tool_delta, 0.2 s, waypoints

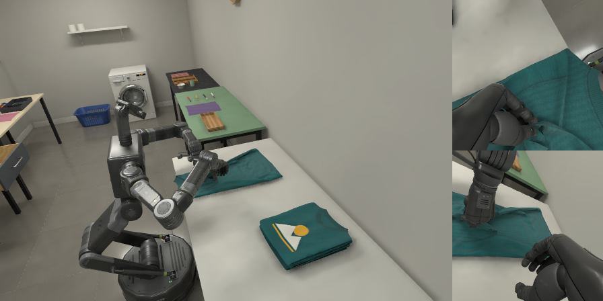R -104 816 1155, 3 100 8, 30 -9 95, 26, tips 15 26 124, 21 67 125, 4 68 125, -13 68 122, -28 70 109. L -245 963 1351, -21 91 37, -44 -42 79, 0, tips 14 -38 126, 23 -50 126, 4 -51 125, -13 -47 122, -28 -49 109. Base. Camera 1817, -4 50 87, 100 7 0

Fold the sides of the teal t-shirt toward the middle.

R500500500500500500501t500500500i500500500m500500500r500500500l500501499 L501494502t503476491i497511495m500504498r500500500l500500500 B500500500
